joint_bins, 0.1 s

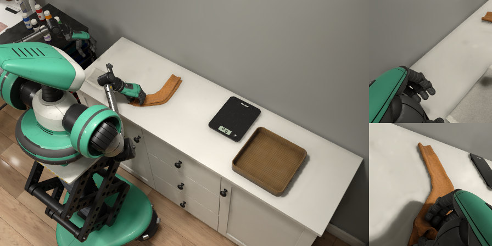R joints 23 -4 -47 108 -32 -116 75, 423 -8 816, 1 1 -100, 73 -68 1, 28, tips 16 25 124, 21 69 125, 4 68 124, -12 67 122, -28 66 109. L joints 4 75 8 120 80 -63 15, 459 305 937, -7 -17 -98, -96 28 2, 40, tips 15 -19 124, 21 -74 125, 4 -74 125, -13 -75 122, -28 -77 109. Torso joints 229. Base. Camera -383 -977 2328, 45 37 -82, 59 -81 -5

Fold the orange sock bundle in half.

128 128 128 128 128 128 128 57 128 128 128 128 127 128 128 127 128 128 127 128 128 127 128 128 128 128 128 128 128 128 108 128 128 128 128 128 128 128 128 128 128 128 128 128 128 128 128 128 128 128
